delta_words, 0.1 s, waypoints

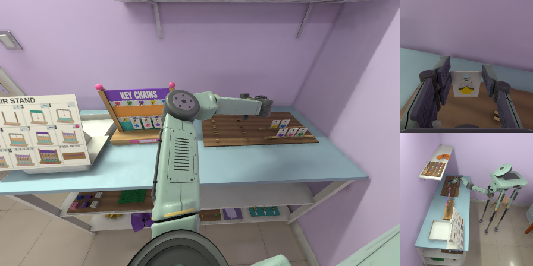R 189 369 701, -29 34 90, 95 0 31, 45. Base. Head -21 42. Camera 551, 0 66 75, 100 0 0

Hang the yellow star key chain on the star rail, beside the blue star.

R left 110 down 10 near 60 cw 2 close 3 B500500500 E501500
